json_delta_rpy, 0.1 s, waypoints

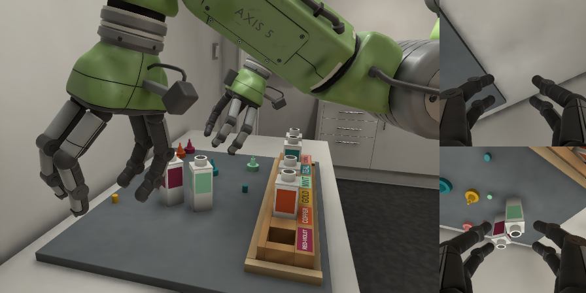R 555 41 169, 41 23 -88, -47 88 1, 61, tips 18 -39 147, 18 39 147, -18 39 147, -18 -38 147. L 596 384 207, 23 9 -97, 42 89 18, 55, tips 18 36 147, 18 -36 147, -18 -36 147, -18 35 147. Base. Camera 403 652 355, 23 -92 -31, -97 -25 2

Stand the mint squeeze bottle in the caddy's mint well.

{"right": {"position": {"x": 23.3, "y": 20.9, "z": -20.4}, "rotation": {"roll": 0.7, "pitch": -2.5, "yaw": 2.6}, "thumb": {"thumb_x": 0.0, "thumb_y": -0.2, "thumb_z": 0.0}, "index": {"index_x": 0.0, "index_y": 0.3, "index_z": 0.0}, "middle": {"middle_x": 0.0, "middle_y": 0.3, "middle_z": 0.0}, "ring": {"ring_x": 0.0, "ring_y": -0.3, "ring_z": 0.0}}, "left": {"position": {"x": -0.8, "y": 0.0, "z": 0.1}, "rotation": {"roll": -0.2, "pitch": 0.1, "yaw": -0.3}, "grip": 0.43, "thumb": {"thumb_x": 0.0, "thumb_y": -0.4, "thumb_z": 0.0}, "index": {"index_x": 0.0, "index_y": -0.5, "index_z": 0.0}, "middle": {"middle_x": 0.0, "middle_y": -0.3, "middle_z": 0.0}, "ring": {"ring_x": 0.0, "ring_y": 0.3, "ring_z": 0.0}}, "base": {"forward": 0.0, "left": 0.1, "turn_left": 0.0}}
